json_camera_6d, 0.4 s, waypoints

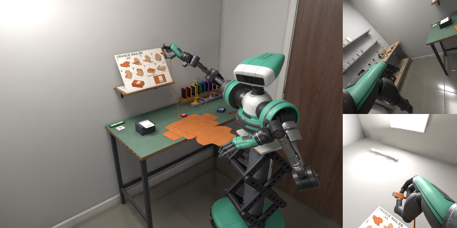R -60 -404 1604, -88 9 47, -30 -87 -40, 4, tips 18 34 106, 18 60 108, 7 45 63, -10 43 55, -22 41 50. L 276 191 1077, -22 86 46, 95 30 -9, 96, tips 15 12 123, 21 -106 124, 4 -106 125, -13 -107 122, -28 -104 102. Base. Camera 1763, -4 -91 -42
{"right": {"position": [-0.060, -0.404, 1.604], "rotation": [-0.368, 0.492, -0.789, -0.301, -0.866, -0.399], "gripper": 0.004, "thumb": [0.018, 0.034, 0.106], "index": [0.018, 0.060, 0.108], "middle": [0.007, 0.045, 0.063], "ring": [-0.010, 0.043, 0.055], "little": [-0.022, 0.041, 0.050]}, "left": {"position": [0.276, 0.191, 1.077], "rotation": [0.214, -0.419, 0.882, 0.951, 0.297, -0.089], "gripper": 0.096, "thumb": [0.015, 0.012, 0.123], "index": [0.021, -0.106, 0.124], "middle": [0.004, -0.106, 0.125], "ring": [-0.013, -0.107, 0.122], "little": [-0.028, -0.104, 0.102]}, "base": [0.000, 0.000, 0.000]}

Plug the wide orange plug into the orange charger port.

{"right": {"position": [-0.060, -0.404, 1.604], "rotation": [-0.368, 0.492, -0.789, -0.301, -0.866, -0.399], "gripper": 0.000, "thumb": [0.018, 0.040, 0.103], "index": [0.019, 0.055, 0.105], "middle": [0.007, 0.045, 0.063], "ring": [-0.011, 0.043, 0.055], "little": [-0.022, 0.041, 0.050]}, "left": {"position": [0.276, 0.191, 1.077], "rotation": [0.214, -0.419, 0.882, 0.951, 0.297, -0.089], "gripper": 0.096, "thumb": [0.015, 0.012, 0.123], "index": [0.021, -0.106, 0.124], "middle": [0.004, -0.106, 0.125], "ring": [-0.013, -0.107, 0.122], "little": [-0.028, -0.104, 0.102]}, "base": [-0.034, -0.006, 0.002]}
